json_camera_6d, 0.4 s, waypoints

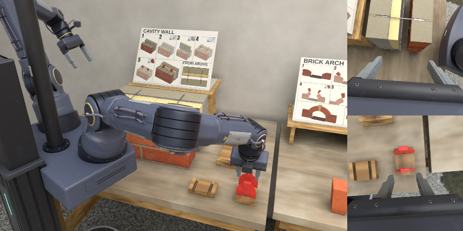R 252 201 1007, 14 68 72, 94 14 -31, 49. L -417 -246 1359, 50 84 22, -34 43 -84, 101. Base. Camera 766, -2 -90 -44
{"right": {"position": [0.252, 0.201, 1.007], "rotation": [0.314, -0.724, 0.615, 0.939, 0.140, -0.315], "gripper": 0.049}, "left": {"position": [-0.417, -0.246, 1.359], "rotation": [0.795, -0.342, -0.500, -0.344, 0.426, -0.837], "gripper": 0.101}, "base": [0.000, 0.000, 0.000]}

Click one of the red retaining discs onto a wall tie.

{"right": {"position": [0.258, 0.235, 1.042], "rotation": [0.312, -0.729, 0.609, 0.939, 0.137, -0.316], "gripper": 0.045}, "left": {"position": [-0.417, -0.246, 1.359], "rotation": [0.796, -0.342, -0.500, -0.344, 0.425, -0.837], "gripper": 0.101}, "base": [0.000, 0.000, 0.000]}
